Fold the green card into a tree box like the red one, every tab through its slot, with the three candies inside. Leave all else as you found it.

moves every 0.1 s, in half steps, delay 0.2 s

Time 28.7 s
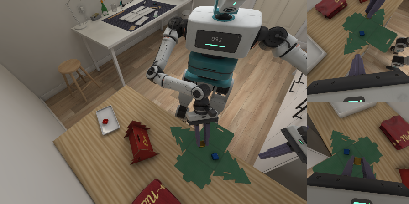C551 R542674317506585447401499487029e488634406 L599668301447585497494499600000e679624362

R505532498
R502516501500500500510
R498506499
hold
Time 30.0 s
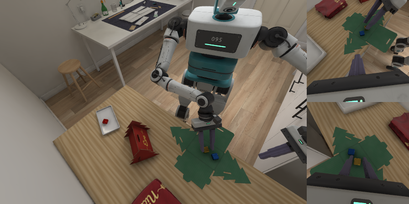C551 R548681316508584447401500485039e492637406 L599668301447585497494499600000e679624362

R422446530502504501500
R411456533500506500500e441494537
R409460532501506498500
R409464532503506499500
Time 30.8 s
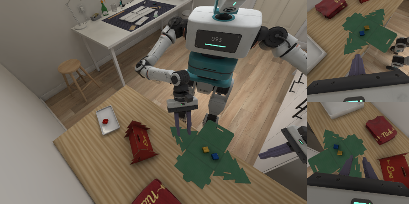C551 R516657327505584447400500491039e469629418 L599668301447585497494499600000e679624362

R408464531502506501500
R407468533500506500500
R404476534500506500500
R403488536500506500500
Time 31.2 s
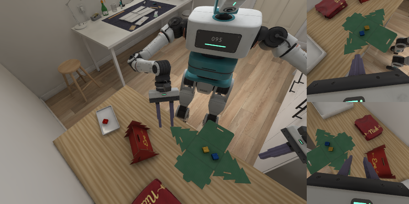C551 R495649335502585447400500496044e459624429 L599668301447585497494499600000e679624362

R401496535500506500500
R401500535502506501500
R401500535502506501500
R402500538500506500500
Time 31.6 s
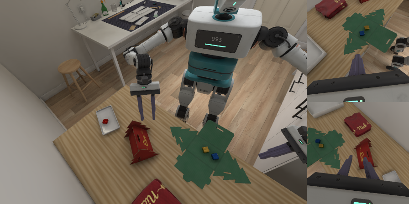C551 R474645342500584446400500500044e451621442 L599668301447585497494499600000e679624362

R402500538500506500500
R401502535499506502500
R404510534499506502500
R408528534502506501500
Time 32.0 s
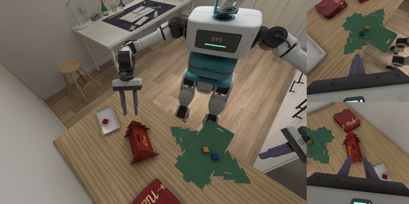C551 R452645350498584447400501504044e447619454 L599668301447585497494499600000e679624362

R414544532502506501500
R418558528500506500500
R426568527500506500500
R427572528500506500500
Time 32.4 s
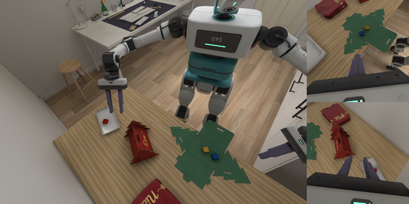C551 R432651357495585447400500509044e446617464 L599668301447585497494499600000e679624362

R428572526499506502500
R428572526499506502500
R430570527500506500500
R446554522500506500500
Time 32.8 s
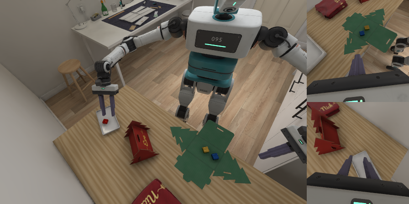C551 R416666363494584447401500513044e446620469 L599668301447585497494499600000e679624362

R464536513
R484518505
R495506502
hold
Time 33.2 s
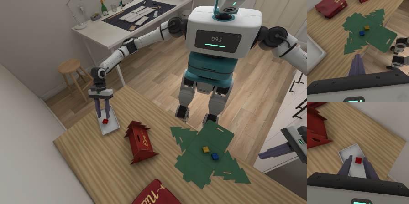C551 R404678368492584447401501516044e447623468 L599668301447585497494499600000e679624362

hold
R498524495502504501500
R497548492502506501500
R499548493500504500500
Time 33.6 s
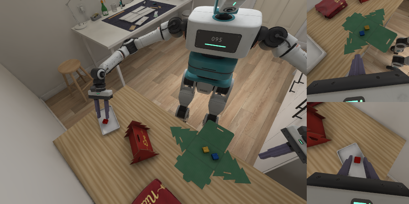C551 R403679368491584447401500517044e447623468 L599668301447585497494499600000e679624362

R498532495
R499516497
hold
hold
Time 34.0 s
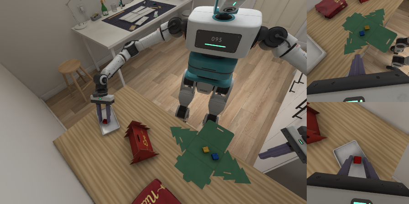C551 R403688366490585448402500519044e449626466 L599668301447585497494499600000e679624362

R500498500500500500483
hold
hold
hold
R500498500500500500496
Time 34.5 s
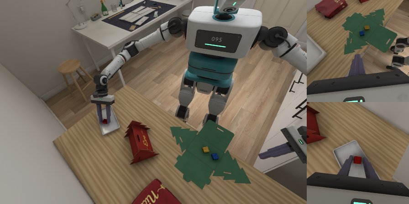C551 R403688366490585448402500519032e449627466 L599668301447585497494499600000e679624362

R500486500
R500472500
R500454500
R501446498
